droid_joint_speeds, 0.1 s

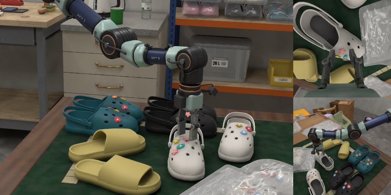R joints 35 59 39 0 -98 -80, 515 -360 113, 0 0 -100, 71 -71 0, 42. Torso joints 190. Camera 572 -1741 705, -13 94 -33, 99 14 3

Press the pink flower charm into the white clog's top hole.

[0.00, -0.04, 0.54, 0.00, -0.51, 0.00, 0.44, 0.000]
